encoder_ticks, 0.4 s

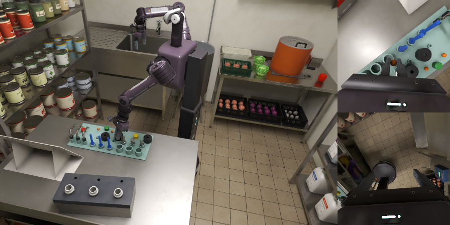R joints -35 144 46 99 -79 40 139, 484 -241 354, 0 0 -100, 0 -100 0, 110. L joints 50 137 -95 134 -35 -17 147, 162 546 117, 15 31 -94, 90 -44 0, 17. Torso joints 752. Base. Camera -505 1290 1109, 32 -71 -63, -89 -45 6
1651,3682,2575,3173,1148,2506,3635,110,2614,3611,966,3569,1646,1853,3718,17,752,0,0,2048

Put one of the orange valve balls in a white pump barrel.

1651,3683,2575,3172,1147,2507,3634,110,2622,3681,942,3437,1647,1984,3695,12,751,0,0,2048
